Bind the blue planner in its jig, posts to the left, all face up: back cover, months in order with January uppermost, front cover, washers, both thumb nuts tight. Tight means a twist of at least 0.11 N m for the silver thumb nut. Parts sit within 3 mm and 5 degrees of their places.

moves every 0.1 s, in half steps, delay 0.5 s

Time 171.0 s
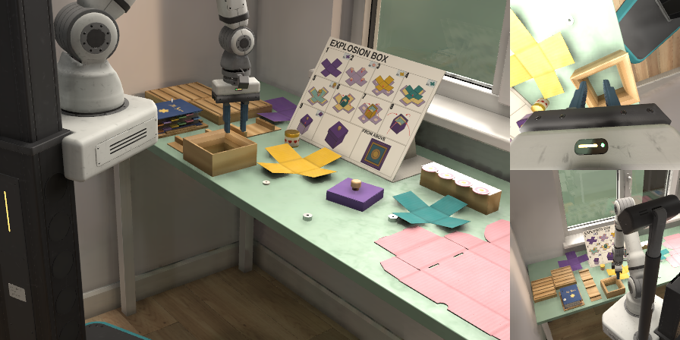C524 R492663674499600501404500470030e469516659

R517574480500502500500
R506562495
R502544499
R500522500499500498500
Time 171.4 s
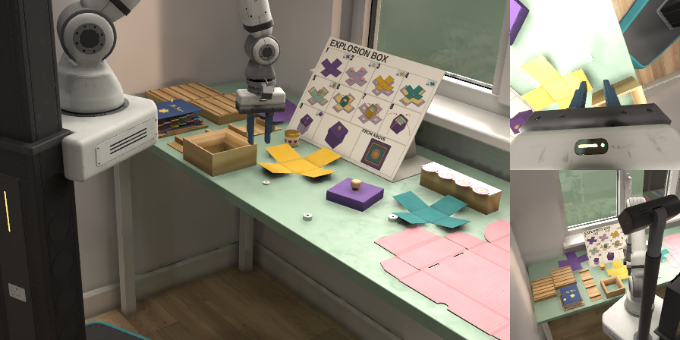C524 R505666658500600500403500478030e479521649

hold
R500500500
hold
R498502501
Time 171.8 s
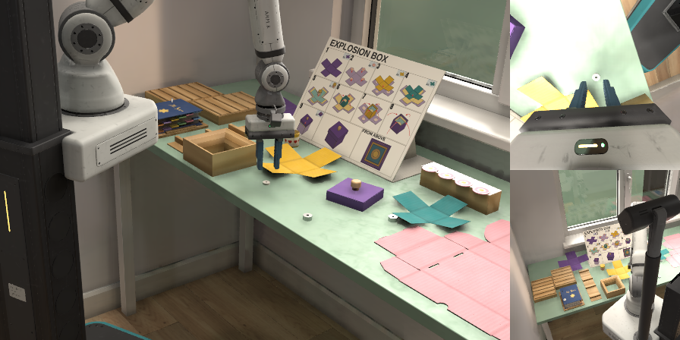C524 R509679654499600500402499479030e488532649

R496512501
R493522501
R494528499
R497528500
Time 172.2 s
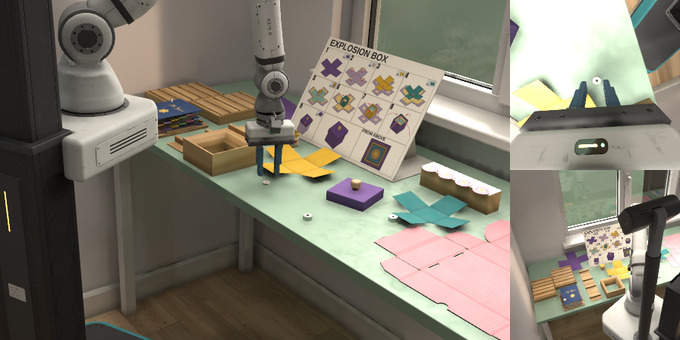C524 R509681654500600500402500479030e489533649

R500518500
hold
hold
hold
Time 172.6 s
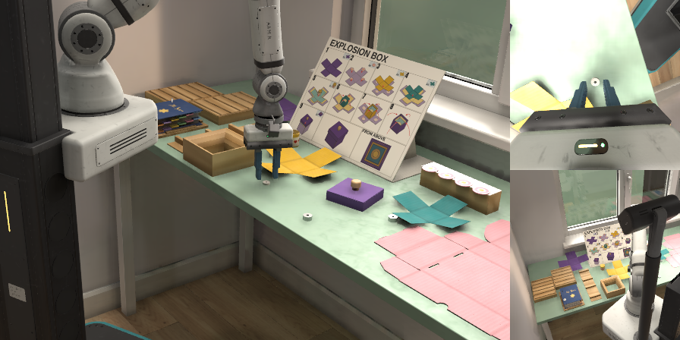C524 R508685654500600500402500479030e491536650

R500500500500500500470
hold
hold
hold
hold
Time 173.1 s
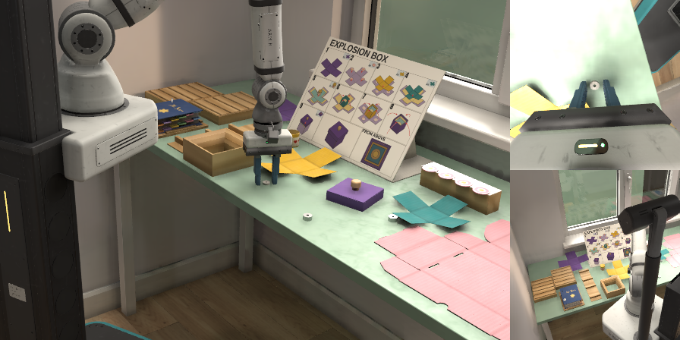C524 R508688654500600500402500479030e492538650

hold
hold
hold
R500484500
